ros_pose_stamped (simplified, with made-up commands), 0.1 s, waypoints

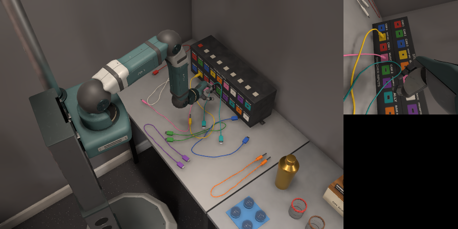R 625 135 112, 64 -22 -73, 64 68 35, 11, tips 15 29 124, 15 66 125, 6 43 74. Base. Camera -37 -884 1497, 24 57 -78, 89 -46 -6
pose: {position: {x: 0.6254, y: 0.1346, z: 0.1116}, orientation: {x: 0.400, y: 0.841, z: 0.039, w: 0.362}}
gripper: {position: 0.0109}
thumb: {thumb_x: 0.0147, thumb_y: 0.0289, thumb_z: 0.1239}
index: {index_x: 0.0151, index_y: 0.0663, index_z: 0.1254}
middle: {middle_x: 0.0064, middle_y: 0.0434, middle_z: 0.0740}
base: {forward: 0.0000, left: 0.0000, turn_left: 0.000}

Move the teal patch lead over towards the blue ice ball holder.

pose: {position: {x: 0.6343, y: 0.1261, z: 0.0999}, orientation: {x: 0.563, y: 0.774, z: 0.170, w: 0.234}}
gripper: {position: 0.0100}
thumb: {thumb_x: 0.0147, thumb_y: 0.0307, thumb_z: 0.1239}
index: {index_x: 0.0150, index_y: 0.0650, index_z: 0.1253}
middle: {middle_x: 0.0064, middle_y: 0.0434, middle_z: 0.0734}
base: {forward: 0.0001, left: 0.0000, turn_left: -0.001}
